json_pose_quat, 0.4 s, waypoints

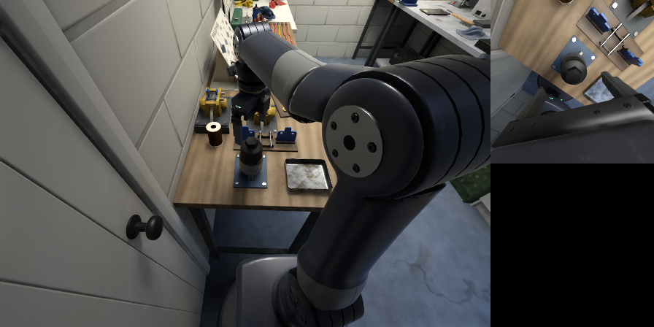R 453 134 211, 0 0 -100, 81 -58 0, 110. Base. Camera 16 154 597, 62 0 -78, 0 -100 0
{"arm": {"position": [0.453, 0.134, 0.211], "rotation": [0.001, 0.890, 0.457, -0.001], "gripper": 0.110}, "base": [0.000, 0.000, 0.000]}

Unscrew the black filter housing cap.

{"arm": {"position": [0.464, 0.138, 0.207], "rotation": [-0.001, 0.955, 0.298, -0.003]}}
